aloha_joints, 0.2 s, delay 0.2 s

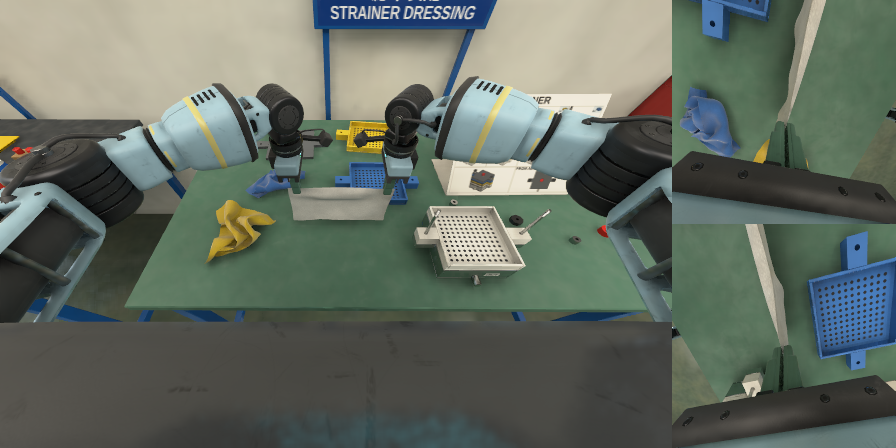R joints 107 25 -96 78 -90 83 -36, 565 -136 148, 1 1 -100, 100 -1 1, 2. L joints 101 20 -85 74 82 -89 -36, 569 103 148, 1 -1 -100, -100 1 -1, 2. Torso joints 465. Base. Head 0 54. Camera 148 0 573, 58 0 -81, 0 -100 0
[1.754, 0.344, -1.479, 1.292, 1.425, -1.559, -0.635, 0.02, 1.870, 0.431, -1.667, 1.358, -1.576, 1.448, -0.633, 0.02, 0.465, 0.000, 0.000, 0.000, -0.001, 0.951]

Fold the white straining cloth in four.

[1.746, 0.359, -1.482, 1.330, 1.412, -1.550, -0.612, 0.03, 1.867, 0.440, -1.676, 1.392, -1.593, 1.440, -0.606, 0.03, 0.465, 0.000, 0.000, 0.000, -0.003, 0.950]
